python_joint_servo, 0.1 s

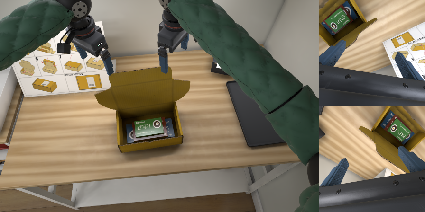R joints 39 53 -34 97 63 -104 -18, 776 -478 321, 0 1 -100, -70 72 1, 110. L joints 67 0 -71 72 61 -99 15, 821 -234 318, 0 1 -100, 76 65 0, 110. Torso joints 930. Base. Camera 298 -343 832, 52 -8 -85, -22 -97 -4
right.servo_j([0.689, 0.922, -0.589, 1.697, 1.099, -1.811, -0.308])
right.gripper.move(0.110)
left.servo_j([1.162, 0.002, -1.243, 1.250, 1.067, -1.726, 0.269])
left.gripper.move(0.110)
torso.move(0.930)
base.move(0.000, 0.000, 0.000)

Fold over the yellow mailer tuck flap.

right.servo_j([0.731, 0.882, -0.603, 1.612, 1.064, -1.813, -0.297])
left.servo_j([1.173, -0.020, -1.251, 1.216, 1.066, -1.710, 0.263])
